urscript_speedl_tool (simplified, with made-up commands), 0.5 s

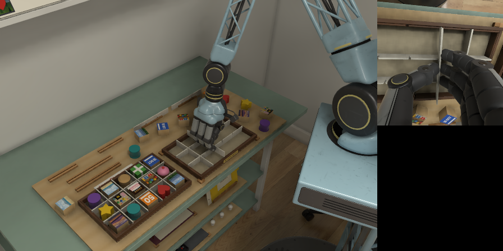R 88 927 1055, -5 99 -11, -68 -11 -72, 0, tips 0 -12 175, 30 9 177, 0 8 177, -30 8 177. Base. Camera 987, 1 63 78, 100 -2 0

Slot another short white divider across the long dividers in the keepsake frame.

speedl(in_tool([0.002, -0.002, 0.021, 0.01, -0.05, -0.01]), a=5)
rq_move(255)
set_thumb([0.000, 0.000, 0.000])
set_index([0.000, 0.000, 0.000])
set_middle([0.000, 0.000, 0.000])
set_ring([0.000, 0.000, 0.000])
set_base([0.000, 0.000, 0.000])
